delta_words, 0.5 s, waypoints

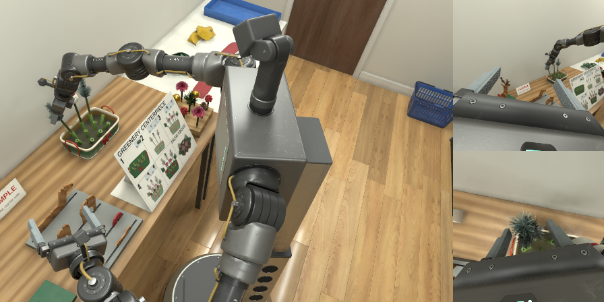R -548 1111 1164, -39 92 9, -1 -10 100, 74. L -275 782 477, -61 7 79, 76 30 57, 110. Base. Camera 1295, 10 72 68, 99 -14 0

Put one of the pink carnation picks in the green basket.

R right 7 up 13 near 1 tipaway 0 open 1 L right 0 B500500500
